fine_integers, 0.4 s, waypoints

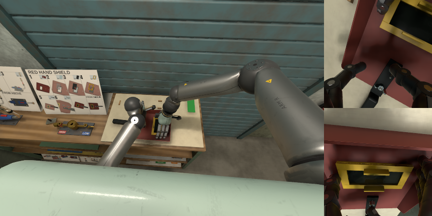R 457 45 34, -9 27 -96, -98 -18 4, 126, tips 0 -75 145, 23 73 147, 0 74 147, -23 75 147. L 488 151 64, 24 -4 -97, -91 -34 -21, 40, tips 0 30 144, 23 -102 129, 0 -28 147, -23 -102 129. Base. Head 4 57. Camera 122 5 771, 54 4 -84, 8 -100 0
45716,4531,3426,-22694,19117,3647,12610,0,-7455,14527,2303,7347,14671,0,7377,14686,-2303,7453,14668,48812,15132,6380,-24670,17324,-3334,3977,0,2952,14449,2303,-10238,12935,0,-2795,14669,-2303,-10219,12929,0,0,0,758,10013

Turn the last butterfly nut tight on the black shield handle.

45330,4731,2646,-22733,18956,3766,11561,0,-6184,14971,2303,5421,15244,0,7337,14695,-2303,7443,14676,49296,14682,4935,-24929,16809,-3404,3980,0,2935,14471,2303,-10200,12979,0,-2806,14663,-2303,-10219,12920,4,-15,-7,732,10007
